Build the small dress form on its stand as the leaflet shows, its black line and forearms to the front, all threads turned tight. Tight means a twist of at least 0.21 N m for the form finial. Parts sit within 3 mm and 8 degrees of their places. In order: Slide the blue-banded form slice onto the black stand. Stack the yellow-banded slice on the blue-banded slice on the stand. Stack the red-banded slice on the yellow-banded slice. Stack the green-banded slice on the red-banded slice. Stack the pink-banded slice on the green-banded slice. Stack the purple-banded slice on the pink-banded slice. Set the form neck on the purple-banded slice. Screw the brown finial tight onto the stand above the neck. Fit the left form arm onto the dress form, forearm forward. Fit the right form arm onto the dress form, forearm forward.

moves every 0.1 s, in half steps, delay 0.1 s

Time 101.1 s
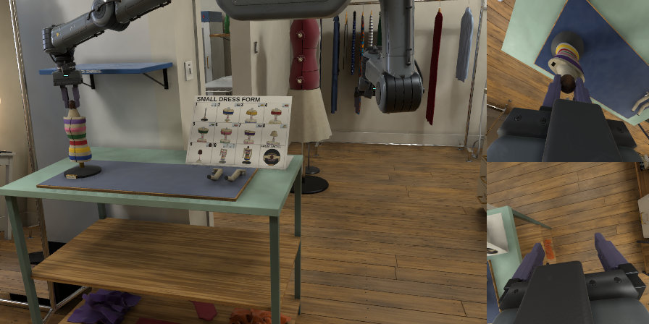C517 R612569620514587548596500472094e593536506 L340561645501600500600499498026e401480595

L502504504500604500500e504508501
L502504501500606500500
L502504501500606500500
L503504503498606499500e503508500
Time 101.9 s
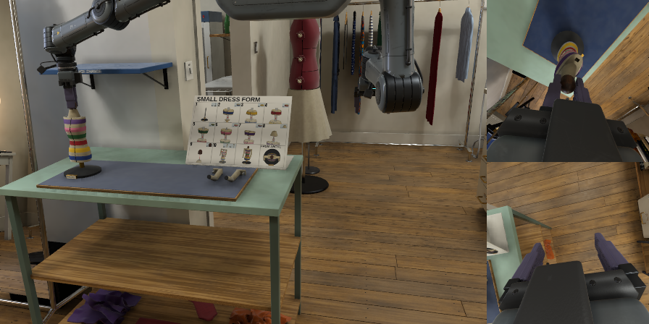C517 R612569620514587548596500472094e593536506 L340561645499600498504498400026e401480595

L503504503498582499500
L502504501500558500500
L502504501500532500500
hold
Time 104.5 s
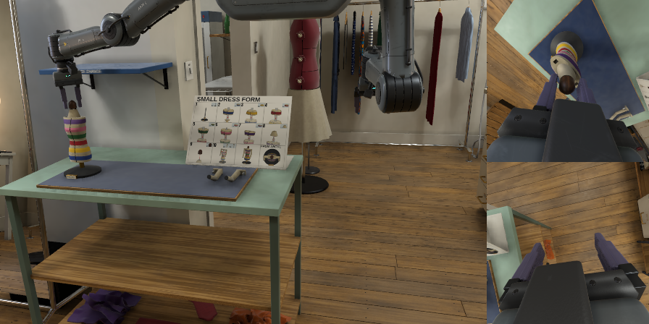C517 R612569620514587548596500472094e593536506 L340561646502600501585498553038e408495593

L499500502499396502500
L499500502500398500500
L500500500500398500500
L500500500499398502500
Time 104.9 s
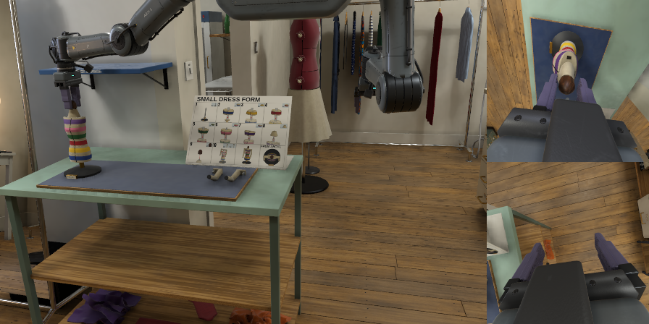C517 R612569620514587548596500472094e593536506 L340561646501600502520498598038e413502594

L500500500499400502462
L499498502500418500500
L499500502500444500500
L500500500499472502500
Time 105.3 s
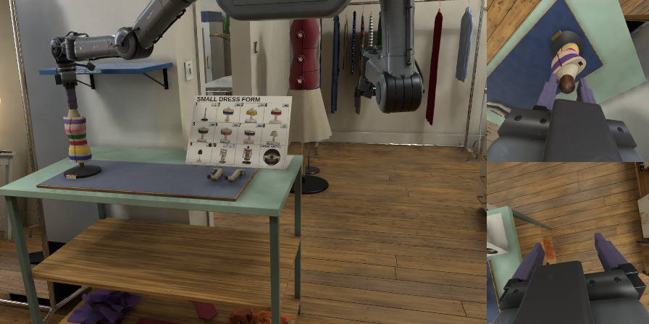C517 R613569620514587548596500472094e593536506 L340561646500600502450498587038e416504596

hold
L499500502502500501500
hold
hold
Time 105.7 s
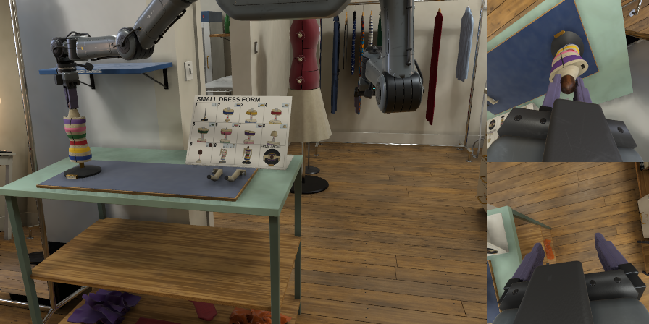C517 R612569620514587548596500472094e593536506 L340561645499600501439499579026e416504596

L499500502500522500500
L499500502500548500500
L500500503502574501500
L500500503500596500500
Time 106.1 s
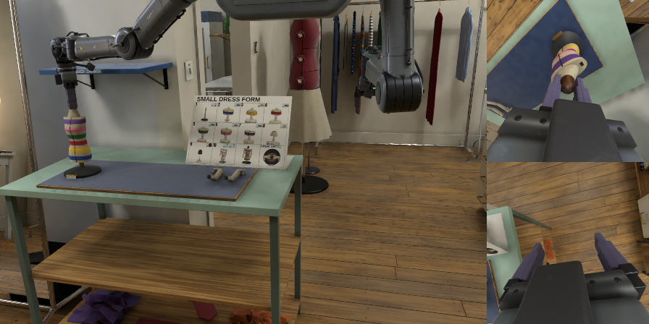C517 R613569620514587548596500472094e593536506 L340561645500600501460499592026e416504595

L499500502500606500500
L499500502501606498500
L500502503501606498500
L500502503500606500500
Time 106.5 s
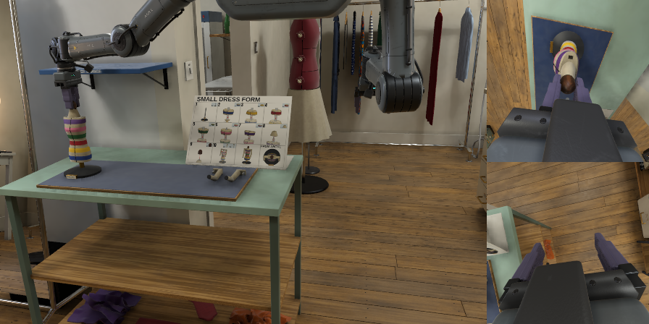C517 R613569620514587548596500472094e593536506 L340561645501600501537499593026e413502594

L502502501500606500500e471464494
L502502501501606498500
L500502503501606498500
L502502501501606498500
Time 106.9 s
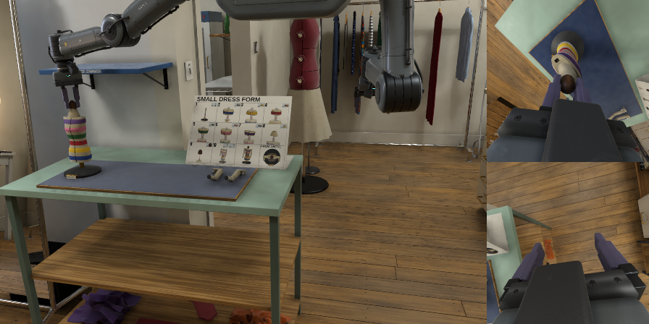C517 R612570620514587548596500472094e593536506 L340561645501600500593499538026e408495593

L502502501501606498500
L502502501501606498500
L502502501501606498500
L502502501501606498500
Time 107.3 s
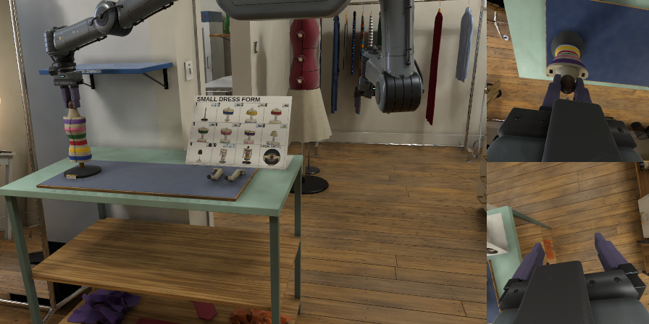C517 R612570620514587548596500472094e593536506 L340561645501600499587499450026e402484594

L502502501498606499500
L502502501498606499500
L500502500498606499500e499494502
L500502500498606499500
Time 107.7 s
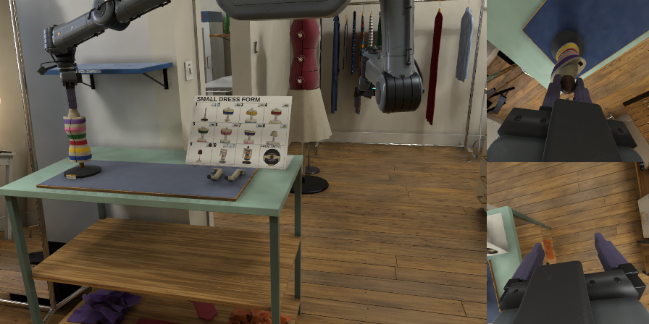C517 R612569620514587548596500472094e593536506 L339561645500600498534498406026e402481595

L500504500498606499500
L500504500498602499511
L503504500500582500500e500504497
L503504500500558500500e502516494
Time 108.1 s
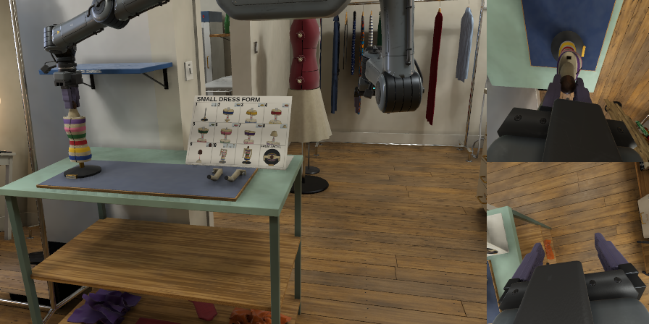C517 R612569620514587548596500472094e593536506 L340561645499600499453499412026e401480595

L500502500500532500500
L500500500
hold
hold
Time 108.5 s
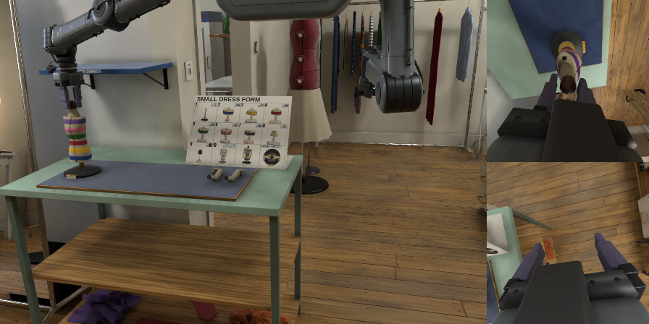C517 R612569620514587548596500472094e593536506 L340561645499600499441499419037e401481595

L500500500497478500500
L500500500497454500500
L500500500500428500500e504512495
L500500500502406501500
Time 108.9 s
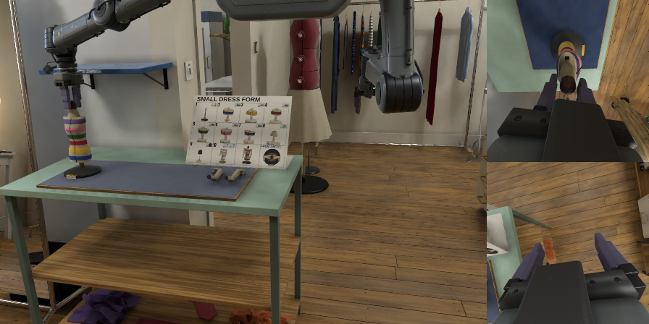C517 R612569620514587548596500472094e593536506 L339561645499600498471498404037e402482595

L501502498500398500500
L500502500500396500500
L500498503500396500500e510526495
L502500501500396500500
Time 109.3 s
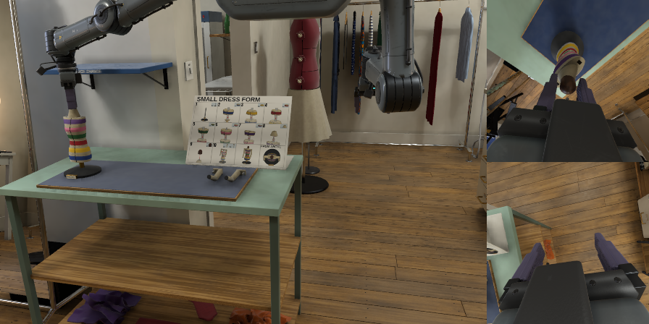C517 R612569620514587548596500472094e593536506 L340561645501600498549498413037e403486594

L501502498500396500500
L500500500499396502500
L500500500499396502500
L500500500500396500500
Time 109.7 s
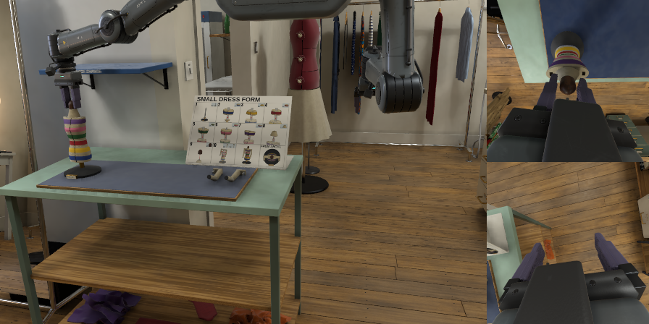C517 R612569620514587548596500472094e593536506 L340561645501600499594498465037e406492594

L500500500500396500500
L500500503500396500500
L502500501500396500500
L500500500499396502500
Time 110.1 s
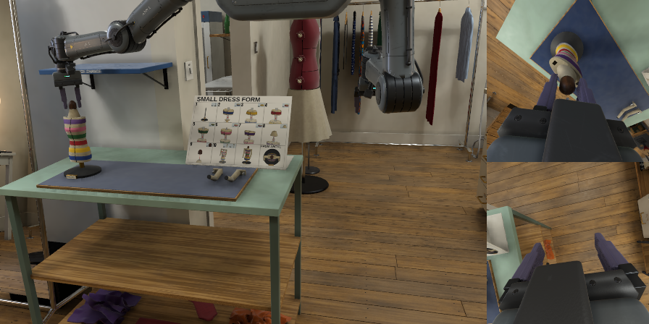C517 R612569620514587548596500472094e593536506 L340561646502600501585498553037e412501594

L499500502499398502500
L499500502500398500500
L500500500500398500500
L500500500499396502500
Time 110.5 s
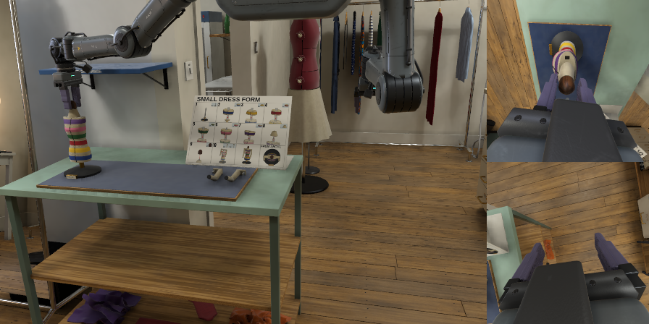C517 R612569620514587548596500472094e593536506 L340561646501600502531498595037e415503596

L500500500499396502500
L500500500500400500462
L500500500500420500500
L497500500500444500500
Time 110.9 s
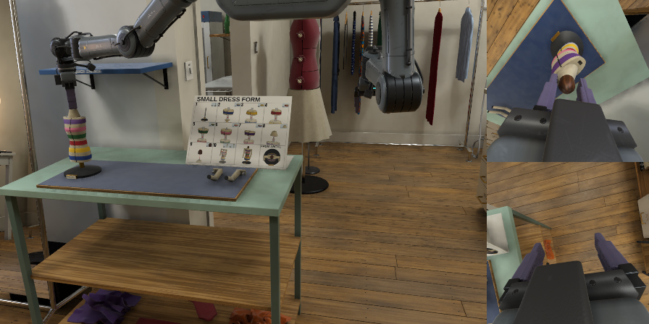C517 R612569620514587548596500472094e593536506 L340561646500600502450498587032e417503598

L498500499499472502500
L499500502
L499500502500500500500
hold
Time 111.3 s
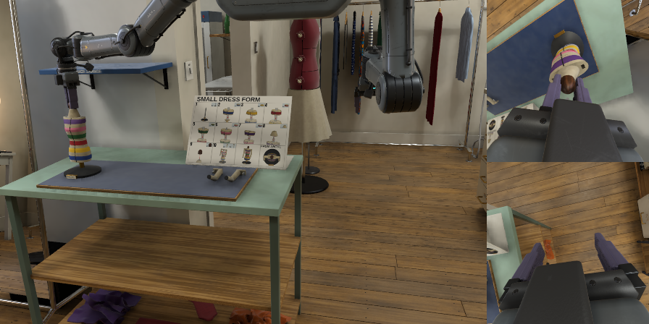C517 R613569620514587548596500472094e593536506 L340561645499600501439499579026e417502599

hold
L499500502500524500500
L497500503500548500500
L499500502500574500500
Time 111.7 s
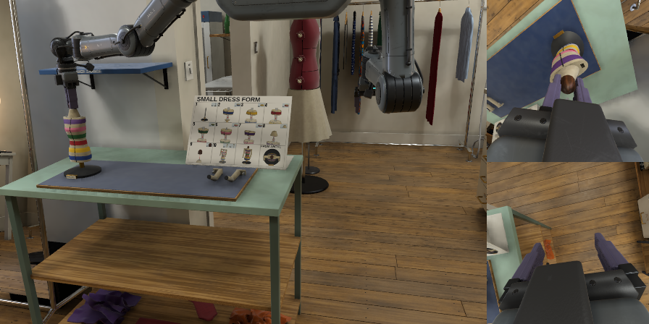C517 R613569620514587548596500472094e593536506 L340561645500600501453499588026e416503598

L499500502502596501500
L499500502502606501500
L497500503500608500500
L499500502500608500500
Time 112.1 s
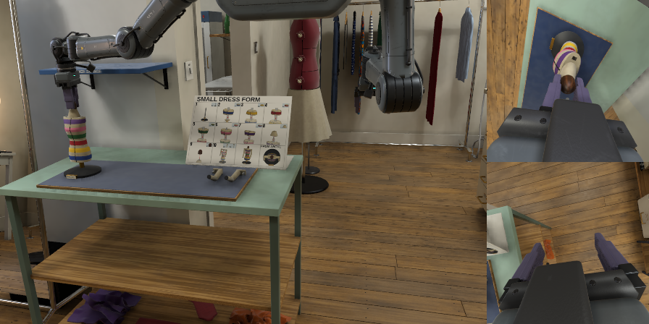C517 R613569620514587548596500472094e593536506 L340561645501600501526499596026e416503596

L499502502501608498500
L499502502501608498500
L500502503500608500500
L502502501500608500500
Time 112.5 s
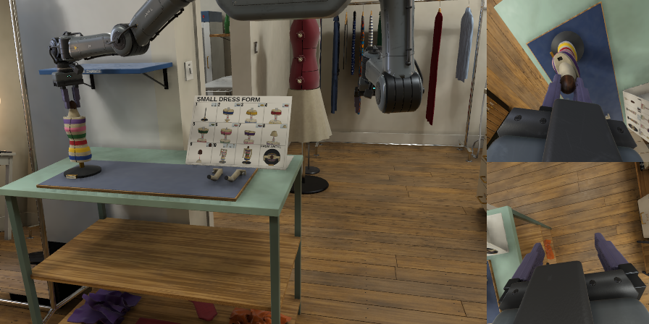C517 R612569620514587548596500472094e593536506 L340561645502600500583499556026e413501595

L500502500501608498500
L499502502501606498500
L502502501500606500500
L502502501500608500500
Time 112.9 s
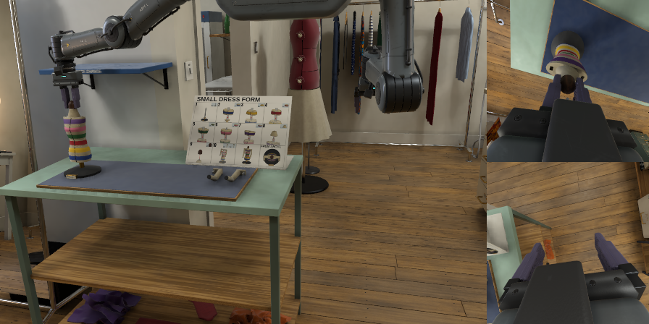C517 R612569620514587548596500472094e593536506 L339561645501600499598498479026e408496594

L502502501501608498500
L502502501500608497500
L502502501498608499500
L502502501498608499500
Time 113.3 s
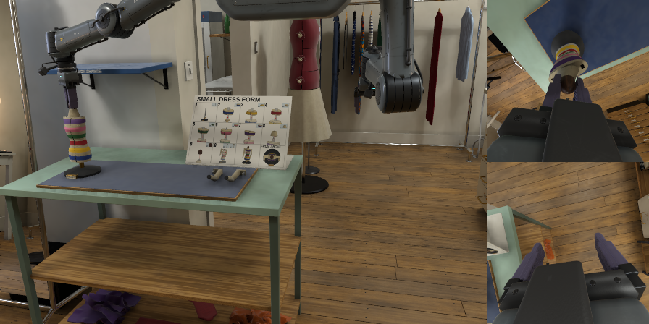C517 R612569620514587548596500472094e593536506 L339561645500600498552498415026e404487594

L501504498498608499500
L501504498498606499500
L501504498498602499511
L503504500498584499500
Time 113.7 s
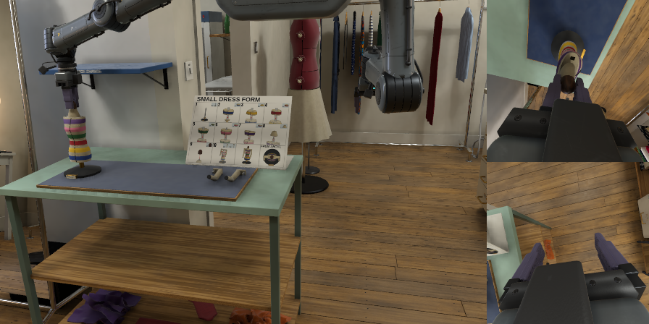C517 R612569620514587548596500472094e593536506 L339561645499600499467499406026e401481595

L503504500499560502500
L500502500499534502500
hold
hold
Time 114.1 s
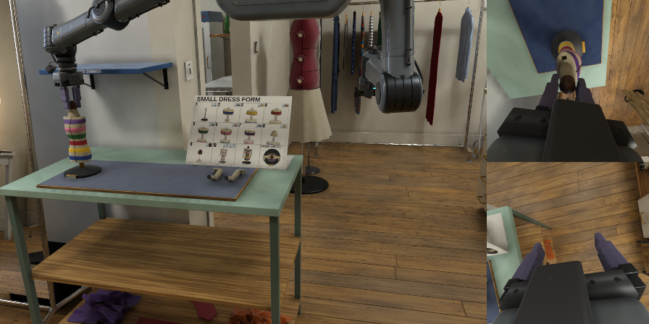C517 R612569620514587548596500472094e593536506 L339562645499600499442498419037e401480595

hold
hold
hold
L500500500500480500500e503508497
L500500500500454500500
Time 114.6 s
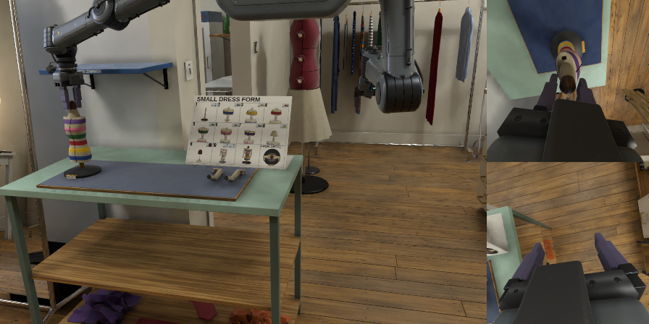C517 R612569620514587548596500472094e593536506 L339562645498600498443498418037e401480595

L500502500500426500500
L500500500500406500500
L502500501500398500500e505518497
L503500500500396500500
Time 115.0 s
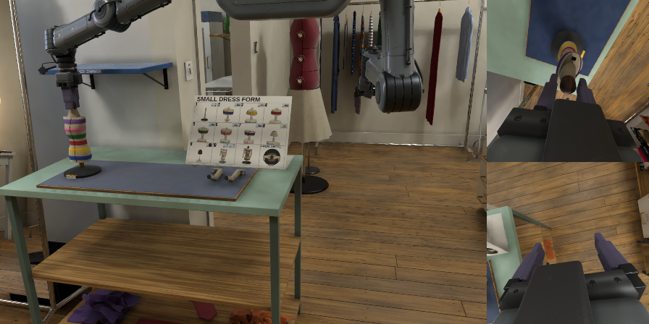C517 R612569620514587548596500472094e593536506 L339562646500600498510498401037e402483595

L501502498500396500500
L500500500500396500500
L500500500500396500500e514532496
L500500500500396500500
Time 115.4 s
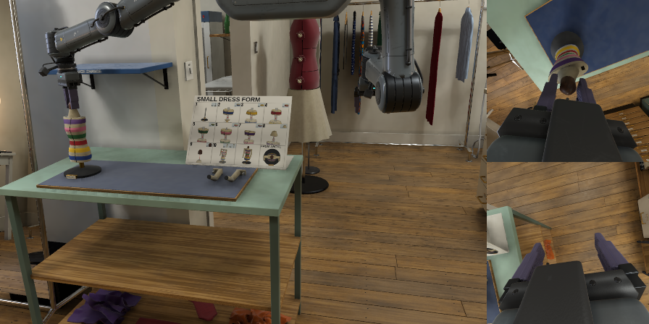C517 R612569620514587548596500472094e593536506 L340562645501600499572498431037e403487594

L502500501500396500500
L500500500499396502500
L500500500499396502500
L500500500500396500500
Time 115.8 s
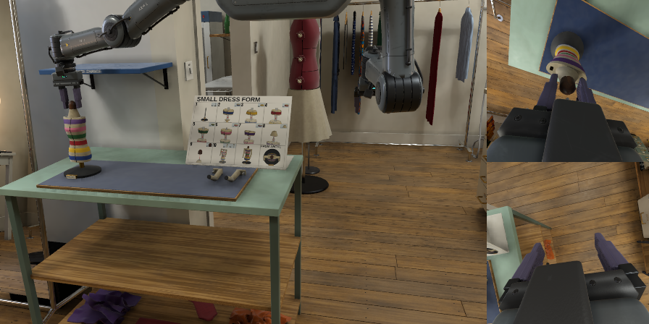C517 R612569620514587548596500472094e593536506 L340562645502600500600498505037e408495594

L500500500500396500500
L499500502500396500500
L500500503500396500500
L502500501499398502500
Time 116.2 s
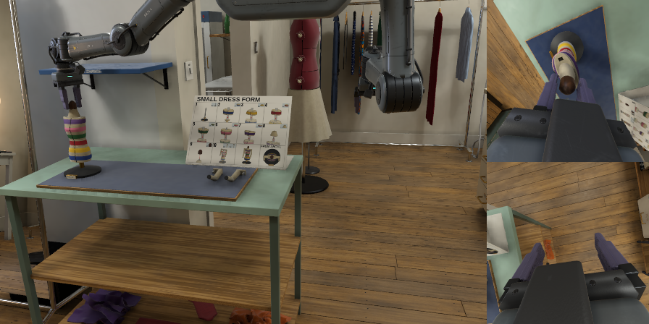C517 R612569620514587548596500472094e593536506 L340562646502600502565498576037e413501595

L500500500499398502500
L500500500500396500500
L499500502500396500500
L499500502499402502462
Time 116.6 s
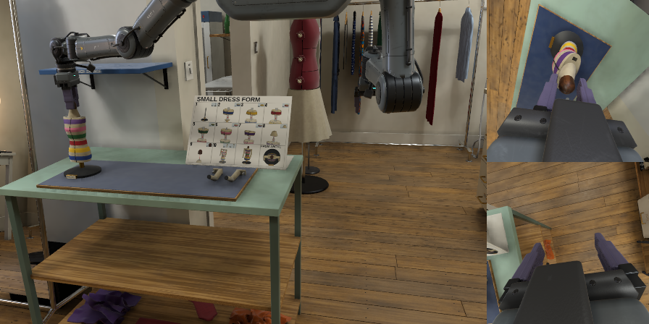C517 R612569620514587548596500472094e593536506 L340562646500600502480498598037e416503597

L498500499499420502500
L498500499500444500500
L500500500500472500500
L500500500500492500500
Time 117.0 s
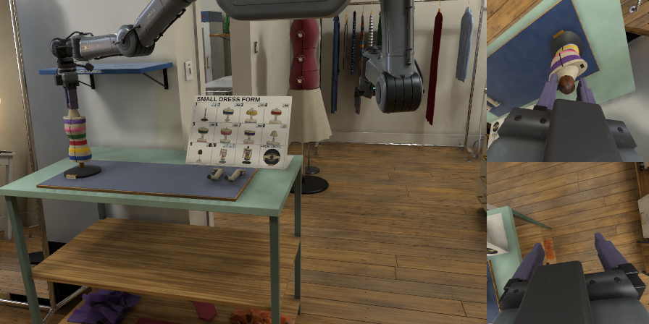C517 R612569620514587548596500472094e593536506 L339562646499600502440498580035e417502599

hold
hold
hold
hold
L499500502500522500500
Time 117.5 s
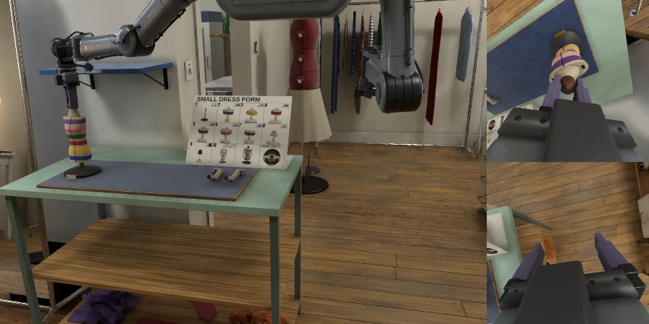C517 R613569620514587548596500472094e593536506 L340562645499600501439498579026e417502599

L499500502500548500500
L499500502500576500500
L500500503500596500500
L500500503500606500500
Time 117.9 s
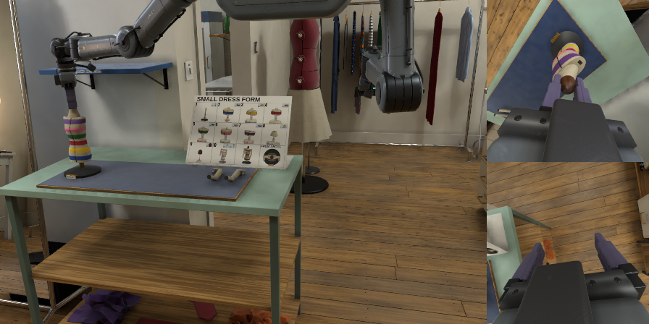C517 R613569620514587548596500472094e593536506 L340562645500600501477499597026e416503597

L499500502500608500500
L499502502500608500500
L500502503500608500500
L500502503500606500500
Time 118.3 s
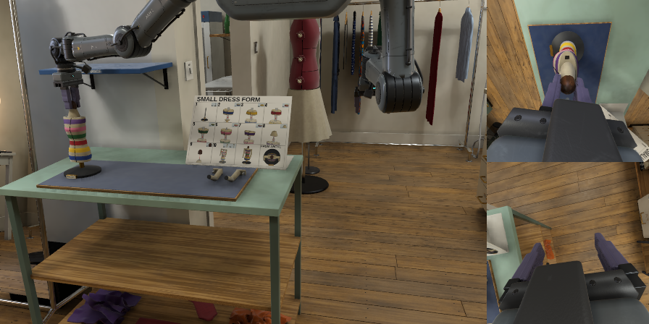C517 R612569620514587548596500472094e593536506 L340562645501600501563499578026e414502595

L502502501501606498500
L500502500501608498500
L500502503500608500500
L500502503500608500500
